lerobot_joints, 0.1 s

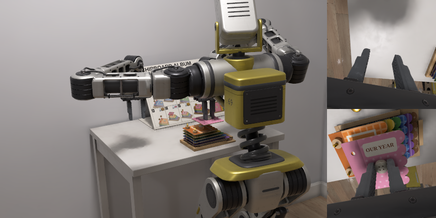R joints 111 9 -107 121 -78 68 -82, 271 15 115, 0 1 -100, 14 -99 -1, 20. L joints 98 78 -93 130 -86 93 -128, 324 296 144, 1 0 -100, 0 -100 0, 40. Torso joints 331. Base. Camera -1269 672 653, 92 -28 -29, -31 -95 -5
{"right_j1.pos": 111.5, "right_j2.pos": 8.9, "right_j3.pos": -107.2, "right_j4.pos": 121.0, "right_j5.pos": -77.8, "right_j6.pos": 67.6, "right_j7.pos": -81.5, "right_grip.pos": 18, "left_j1.pos": 98.3, "left_j2.pos": 78.4, "left_j3.pos": -92.6, "left_j4.pos": 130.1, "left_j5.pos": -85.5, "left_j6.pos": 93.0, "left_j7.pos": -128.2, "left_grip.pos": 37, "t1.pos": 331.0, "forward.pos": 0.0, "left.pos": 0.0, "turn_left.pos": 0.0}

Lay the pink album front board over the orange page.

{"right_j1.pos": 111.2, "right_j2.pos": 8.0, "right_j3.pos": -107.1, "right_j4.pos": 119.9, "right_j5.pos": -77.7, "right_j6.pos": 67.7, "right_j7.pos": -81.6, "right_grip.pos": 0, "left_j1.pos": 98.2, "left_j2.pos": 78.4, "left_j3.pos": -92.6, "left_j4.pos": 130.0, "left_j5.pos": -85.5, "left_j6.pos": 93.0, "left_j7.pos": -128.3, "left_grip.pos": 37, "t1.pos": 331.0, "forward.pos": -0.2, "left.pos": 0.0, "turn_left.pos": 0.0}
